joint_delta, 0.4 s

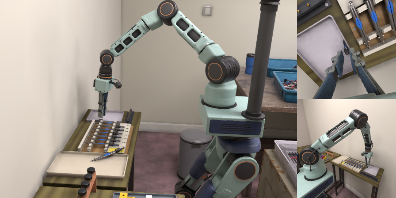R joints 45 52 36 93 -41 43 23, 563 -184 854, 9 -2 -100, 23 97 1, 18. Torso joints 367. Base. Camera 300 1355 1471, 2 -94 -33, -100 -3 4

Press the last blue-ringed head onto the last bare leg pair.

R496560502413508576419500 B500500500
